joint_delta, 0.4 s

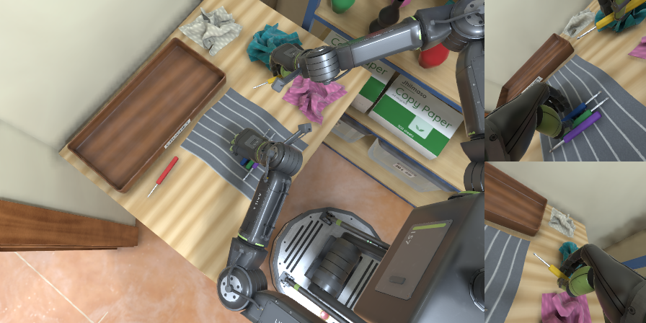R joints 105 49 -115 102 -122 67 -95, 562 -269 95, 1 0 -100, 93 -38 0, 8, tips 15 34 124, 21 58 125, 4 56 125, -13 54 122, -28 54 109. L joints 60 7 -72 92 26 -88 64, 508 -64 27, 0 1 -100, -99 14 0, 23, tips 15 -28 124, 21 -66 125, 3 -66 125, -13 -67 121, -28 -67 109. Torso joints 381. Base. Camera 375 176 933, 14 -21 -97, -81 -59 1

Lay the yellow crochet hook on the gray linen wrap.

R500500500500500500500492t499511496i500494498m500497498r500498500l500500500 L505499504503504492498505t501502501i500499500m500498500r500500500l500497500 B500500500
